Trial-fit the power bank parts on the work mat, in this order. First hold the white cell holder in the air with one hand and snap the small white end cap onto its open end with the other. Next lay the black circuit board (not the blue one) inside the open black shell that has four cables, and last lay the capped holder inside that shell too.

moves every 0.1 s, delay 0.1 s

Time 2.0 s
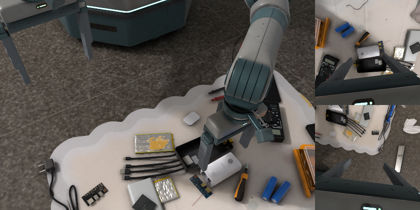C551 R455616369500600500413500451128e394552427 L549672348500600501414500449118e577605428

R500499500500519500500 L500507499
L500503500
hold
hold
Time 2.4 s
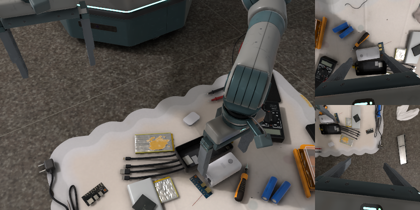C551 R455616369500600500404500471128e394552427 L549675348500600500414500448118e576606428

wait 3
R499498501 L500497500
hold
hold
R500498501
hold
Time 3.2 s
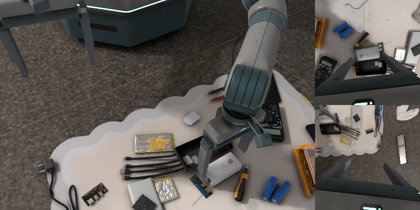C551 R455616369500600500404500471128e394552427 L549675347500600500414500448118e576606428

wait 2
L500502498
L501506496500499500500
L500513495
L501516496
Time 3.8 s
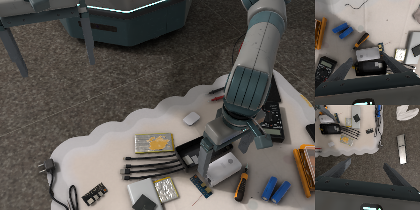C551 R455616369500600500404500471128e394552427 L549676347500600500414500448118e575606428

L500515497500500499500
L500511499
hold
L500502500
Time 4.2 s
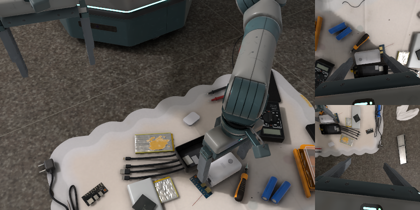C551 R455616369500600500404500471128e394552427 L549681346500600500415500448118e572607427

hold
hold
hold
L500499500500500500466
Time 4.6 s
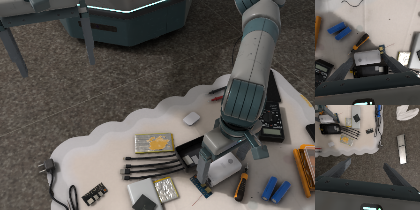C551 R455616369500600500404500471128e394552427 L549682346500600500415500448118e572608427

hold
L500499500
hold
hold
R503504502499501497500 L500493501
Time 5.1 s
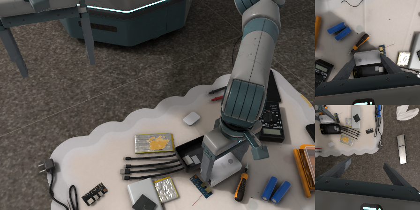C551 R455616369500600500404500471128e394552427 L549682346500600500415500448095e572608427

R508510505499503494500 L500486501
R515520508498506489500 L498476501500499500500
R521527511498508485500 L494469503500498501500
R525533513498509481500 L487470507501497501500
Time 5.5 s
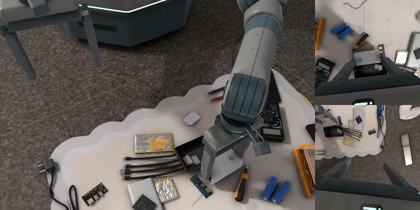C551 R458620371508600499403507475128e391555428 L549677346500600500415500447095e573607427

R527534514498510479500 L480474512502495502500e503496499
R527533513498510479500 L473481516503493503500
R527530512497510479460 L468486519503491503500
R525528510497510479460 L465489521504491504500
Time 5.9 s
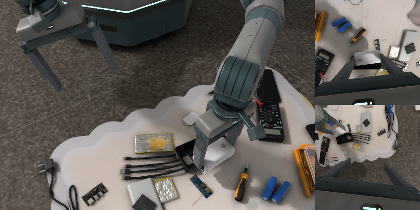C551 R468632375531595494406530486128e381569431 L542669350498600502419499442095e574606427

R524526510497511478460e479553522 L464491521504491504500
R522524509498511478463 L464491521504491504500
R520522508498511478500 L464491521503491504500
R518519506497510479500 L464490521503491504500
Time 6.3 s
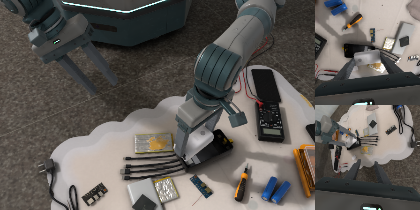C551 R477643379555582485417555498052e372590440 L527666358492600506427498432095e571610428

R516517506497510479500 L464490521504491503500e493505500
R514515506497510479500 L463490521504490503500e495501497
R511514505497511478500 L464490520504490503500e499496496
R509512504497511478500 L464490521504491504500e499496497
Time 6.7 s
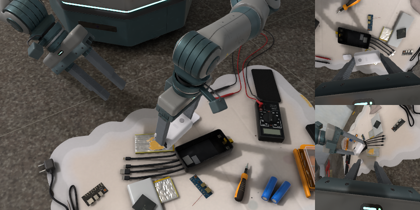C551 R481648381570568477431572505052e369602448 L516663364489599508434499425095e570611428

R506511504497511479500 L464490521504491504500e496500498
R503510504497511479500 L464490521503491504500e494502499
R501509504497510479500 L464490520503491504500e495500498
R498508503497510479500 L466490520503491504500e494500497
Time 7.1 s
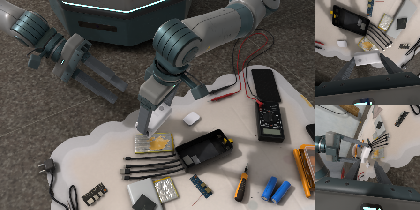C551 R483652382581548465453587510052e366617460 L504660371483598510443499418095e569611427

R497506502498509481500 L468491518503492504500
R496505502498508485500 L474493515503493503500
R496503501499506489500 L481495511502495502500
L489496506
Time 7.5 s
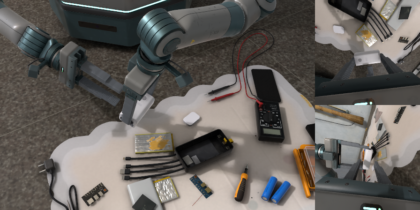C551 R482655383585529456473596512052e366628472 L493658377478597512451500413095e567611427

R499500501499502497500
hold
hold
hold
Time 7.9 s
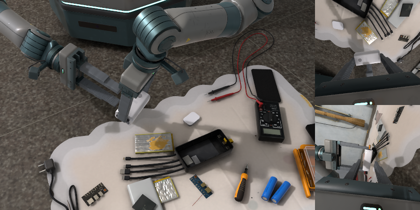C551 R482655383585525453477597512052e366631475 L491657378477597512453500412095e566612427

R505501498
R510502495501499500500
R518505491
R524506487
R527507485
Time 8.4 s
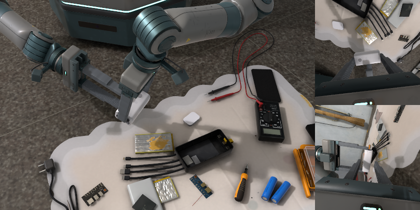C551 R485656381585526454477597512052e369631474 L491657378478597512452500412095e566612427

R526507485
R520505488
R514503492
R507501496
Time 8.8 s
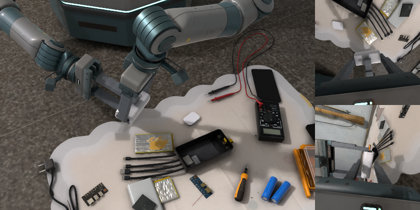C551 R494659377585526455478597513052e379632469 L491657378478597512452500412095e566612427

hold
hold
R500499500500500500460
R500499500500500500460
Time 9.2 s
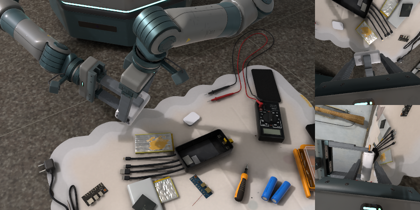C551 R496660376585526454477597513052e381633469 L491657378478597512452500412095e566612427

R500499500500500500460
R500499500500500500490
R500499500500500500490
R500499500500500500490
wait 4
L500498501500500500519
hold
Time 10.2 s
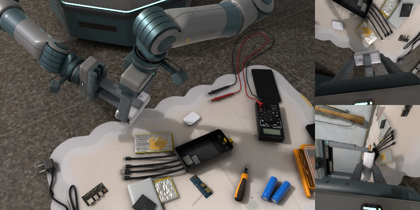C551 R496660375585526455477597512032e382632468 L491658378478597512453500412095e565612427

hold
hold
L501496499
L502491499e504492496
R500498501499500500500 L505483498500499500500e509484493
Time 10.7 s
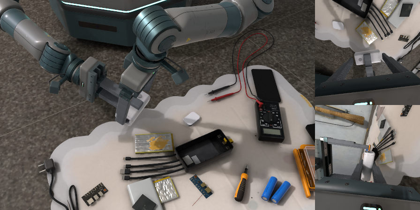C551 R496660375585526455477597513032e382632468 L491657378478597512453500412114e566612427

L508475498500498500500e512480492
R499499500495499502500 L511475499500495499500e515480494
R500499500488497506500 L516480500500490498500e519480497
R500499500479494511500 L519490503501485497500e522485503
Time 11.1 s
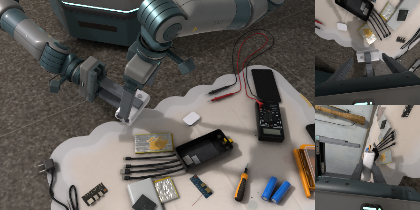C551 R496660375585526454476597509032e382633469 L495650377478597511456500410114e570606425

R500498501469491517500 L523499505501481496500e523491508
R500498500462488521500 L524507508501479495500e521500513
R500498500457487523500 L525511509501478495500
R500498500456486524500 L525513508500477495500
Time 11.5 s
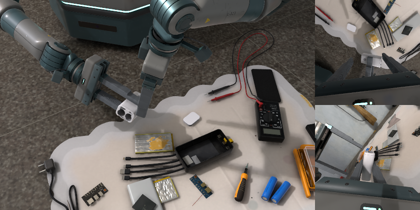C551 R496660375585526454458586471032e382633469 L502650379481598507477503403114e577602427

R500499501456487524500 L526517508501477495500
R500499500456487524500 L526520508501477494500
R500499500456487524500 L526521509501477494500
R500499500460488522500 L526521508500477494500
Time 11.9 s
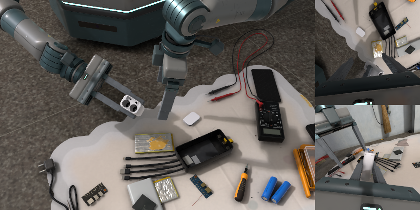C551 R496660375585526454448544427032e382633469 L511656382485599504505505400114e584604433

R500498501468490518500 L525522508500478495500
R500498501478493512500 L525522508500478495460
R500498500487496507500 L526522509501477495460
R500499500 L525521509500478495460
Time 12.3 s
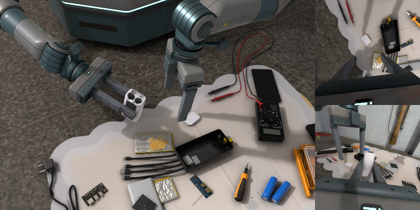C551 R496660376585526454452504412032e382633469 L520664385491600501533504406087e589607439

L523520508500479495474e500523521
L522519507500481495500e486543529
L520521507501482495500e475554533
L519522507501484496500e474549531
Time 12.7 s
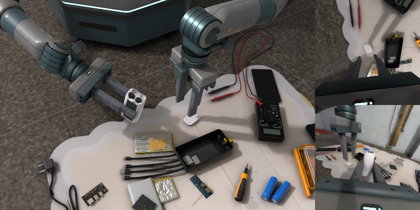C551 R496660375585526454453500412032e382633469 L528671387496600500555502417048e590614447

L514523506500488496500e478537525
L509521504500493497500e486523517
L504516502
L501511501
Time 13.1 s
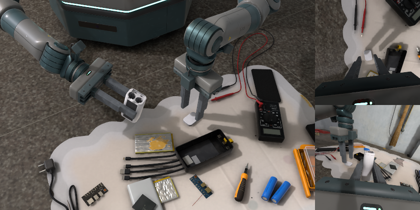C551 R496660375585526454453500412032e382633469 L533679389499600500566501425048e582628456

hold
hold
hold
L500501499500499500500
L500504498500498500500
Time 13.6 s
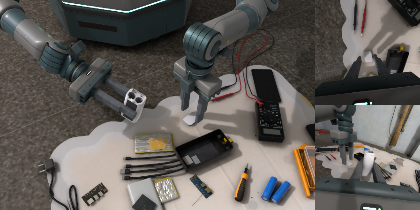C551 R496660375585526454453500412032e382633469 L533682390500600500566500425048e581629457

L499509497
L499511498499498500500
L499510499
L500507500
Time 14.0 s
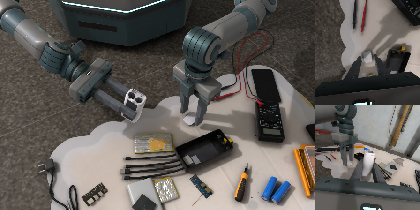C551 R496660375585526454453500412032e382633469 L532684389500600500568500426048e580630457

hold
hold
hold
hold
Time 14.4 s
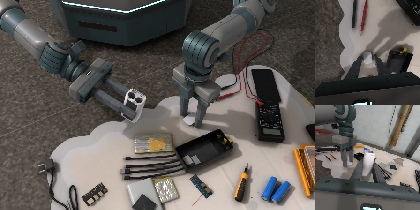C551 R496660375585526454453500412032e382633469 L532687389500600500568500427048e580631458

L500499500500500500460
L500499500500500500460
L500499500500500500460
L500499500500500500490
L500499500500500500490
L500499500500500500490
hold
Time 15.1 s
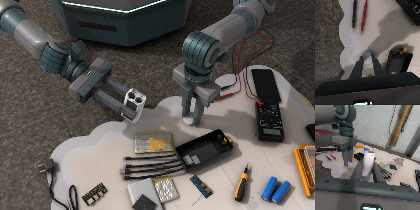C551 R496660375585526454453500412032e382633469 L532687389500600500568500427031e580631458

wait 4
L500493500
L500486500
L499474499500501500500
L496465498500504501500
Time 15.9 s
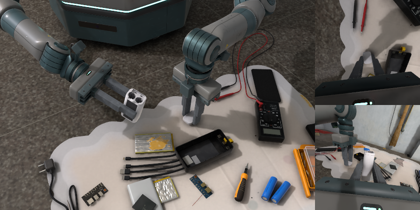C551 R496660375585526454453500412032e382633469 L532684389500600500568500427031e580630458

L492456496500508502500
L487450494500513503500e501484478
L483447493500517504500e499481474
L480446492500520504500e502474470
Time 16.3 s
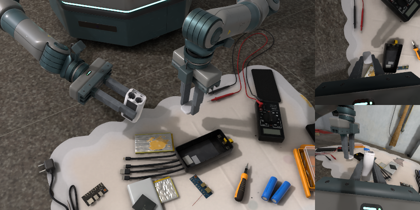C551 R496660375585526454453500412032e382633469 L529669387497600500560501420032e581627453

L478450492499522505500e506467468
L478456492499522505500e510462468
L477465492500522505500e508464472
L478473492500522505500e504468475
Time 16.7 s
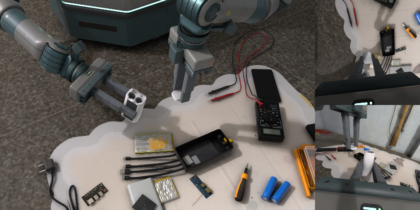C551 R496660375585526454453500412032e382633469 L522653384492600500537503407032e582616442

L478480492500522506500e501473479
L478484492499522506500e500476481
L478485492499522506500e498477482
L478486492499522505500e496478482
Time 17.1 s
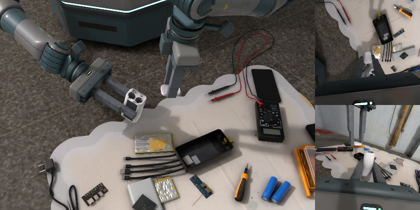C551 R496660375585526454453500412032e382633469 L514646381486599503511504401031e584606434

L478486492499521505500e491483483
L478486492499521505500e488488484
L478486492499522505500e487488484
L478486492499522505500e488485483
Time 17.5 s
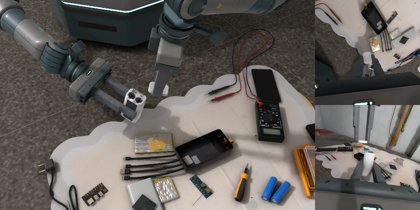C551 R496660375585526454453500412032e382633469 L507642378482598506485503401031e581599428

L479487493499521505500e487486484
L480489494500519505500
L483495495500516504500
L486501497499512503500
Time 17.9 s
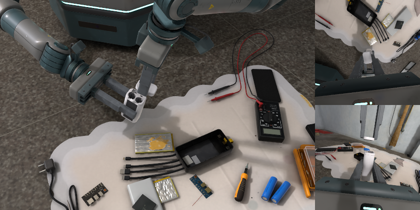C551 R496660375585526454453500412032e382633469 L499638376478597511460501408031e577595422

L491505499
L495505500
L498504501500501500500
hold
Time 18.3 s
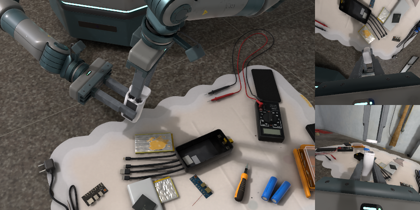C551 R496660375585526454453500412032e382633469 L496640375477597512453500412031e574595421

hold
L500499500
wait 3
L498501501
L497503502
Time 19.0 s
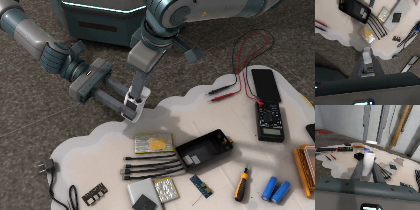C551 R496660375585526454453500412032e382633469 L496640375477597512453500412031e574596421

L495507503
L495508503
L496509503
L497509502
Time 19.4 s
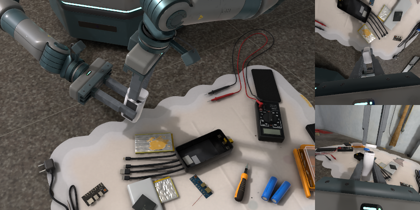C551 R496660375585526454453500412032e382633469 L495643376477597512453500412031e573597421

L497510502
L497511502499499499500
L497512502
L497513502
